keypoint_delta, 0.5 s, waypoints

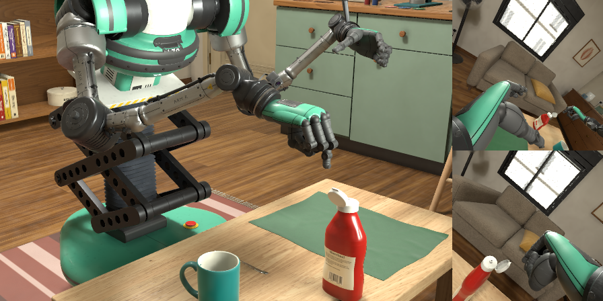R 172 357 999, 36 90 -24, 75 -44 -50, 0, tips 21 44 80, 17 48 125, 6 44 74, -10 40 67, -22 39 60. L 332 244 1511, -44 24 -87, -89 3 46, 96, tips 15 12 123, 21 -106 124, 4 -106 125, -13 -107 122, -28 -104 102. Camera 642, 0 32 95, 100 0 0

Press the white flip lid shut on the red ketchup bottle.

R504523489502500501501500501t500500500i500500500m500500500r500500500l500500500 L500500500
